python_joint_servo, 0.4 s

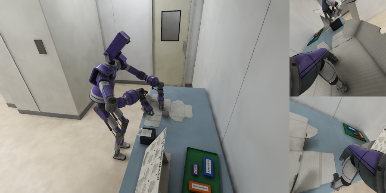R joints 79 57 -76 121 40 -91 97, 450 -232 105, -9 7 -99, 82 -56 -12, 31, tips 16 15 107, 16 79 107, 6 43 74, -10 40 66. L joints 65 25 -55 75 74 -62 -47, 520 40 17, 1 0 -100, -22 97 -1, 86, tips 16 2 126, 21 -98 126, 4 -99 125, -12 -100 122. Torso joints 477. Base. Camera 675 -1299 995, -19 82 -54, 98 20 -4
right.servo_j([1.383, 1.001, -1.330, 2.111, 0.692, -1.587, 1.696])
right.gripper.move(0.031)
right.move_thumb(0.016, 0.015, 0.107)
right.move_index(0.016, 0.079, 0.107)
right.move_middle(0.006, 0.043, 0.074)
right.move_ring(-0.010, 0.040, 0.066)
left.servo_j([1.137, 0.436, -0.951, 1.309, 1.299, -1.076, -0.819])
left.gripper.move(0.086)
left.move_thumb(0.016, 0.002, 0.126)
left.move_index(0.021, -0.098, 0.126)
left.move_middle(0.004, -0.099, 0.125)
left.move_ring(-0.012, -0.100, 0.122)
torso.move(0.477)
base.move(0.000, 0.000, 0.000)

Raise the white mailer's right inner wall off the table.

right.servo_j([1.337, 0.942, -1.338, 1.914, 0.698, -1.578, 1.847])
left.servo_j([1.127, 0.431, -0.955, 1.280, 1.306, -1.072, -0.849])
left.gripper.move(0.070)
left.move_thumb(0.016, -0.002, 0.126)
left.move_index(0.021, -0.094, 0.127)
left.move_middle(0.004, -0.098, 0.126)
torso.move(0.476)
